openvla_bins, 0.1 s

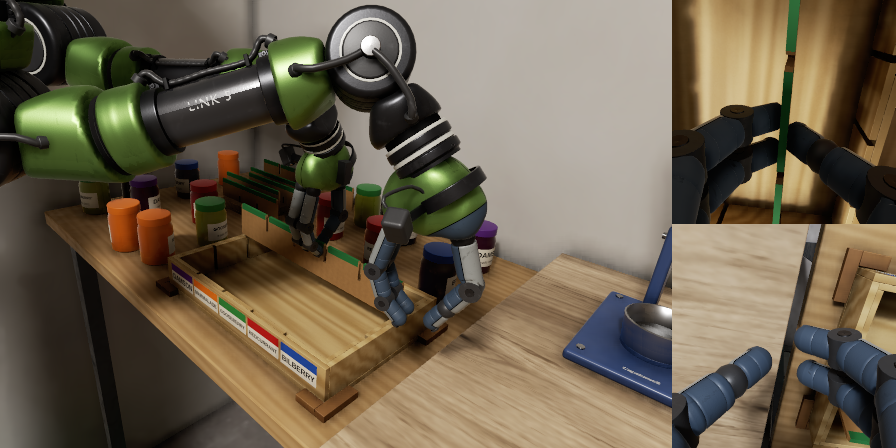R 80 85 441, -5 92 38, -88 -22 41, 13, tips 0 -16 145, 12 15 147, -12 15 146. L -29 28 662, -13 93 36, 69 -18 70, 0, tips 0 7 144, 12 -7 146, -12 -7 146. Base. Camera 380, 5 -92 -38

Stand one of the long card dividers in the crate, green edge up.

128 128 128 128 128 128 28 128 128 128 128 128 128 128 128 128 128 129 128 127 128 127 0 128 128 128 128 128 128 128 128 128 128 128 128
